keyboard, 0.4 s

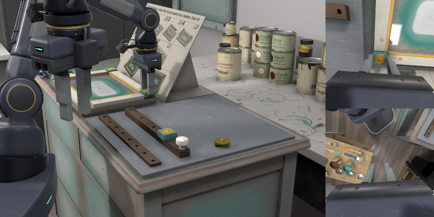R -141 243 658, -1 100 0, 62 1 78, 26. L -53 432 1351, 0 100 0, -46 0 89, 37. Base. Camera 480, 0 35 94, 100 1 0

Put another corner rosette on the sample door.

L> w1 z15
